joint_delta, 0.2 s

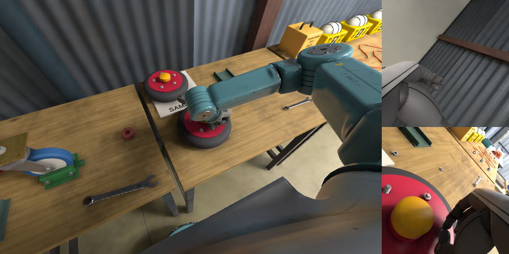R joints 83 43 -101 118 57 -111 157, 411 -269 54, 0 0 -100, 18 -98 0, 0, tips 17 39 105, 19 58 106, 7 43 70. L joints 32 99 21 133 34 -80 145, 434 439 631, 100 -9 2, -8 -96 -26, 96, tips 15 12 123, 21 -106 124, 4 -106 125. Torso joints 308. Base. Head -25 54. Camera 134 -31 534, 53 -25 -81, -42 -91 0

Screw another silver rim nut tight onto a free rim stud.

R542568421597356607296501t500497500i500502500m500500500 L500501500500501500500500
